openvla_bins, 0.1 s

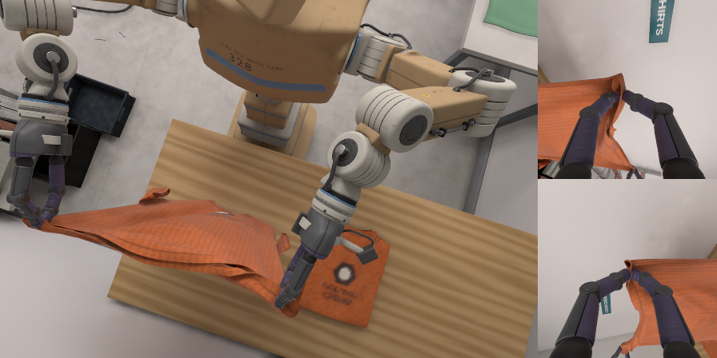R -352 61 457, -13 99 11, 2 -10 99, 0, tips 0 -3 144, 0 8 149. L 18 182 447, -46 88 12, -9 8 -99, 0, tips 0 -1 143, 0 -12 149. Base. Camera 1216, 0 -10 -99

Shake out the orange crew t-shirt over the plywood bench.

127 129 128 128 128 128 0 128 128 128 128 128 128 127 129 128 128 128 128 0 128 128 128 128 128 128 128 128 128
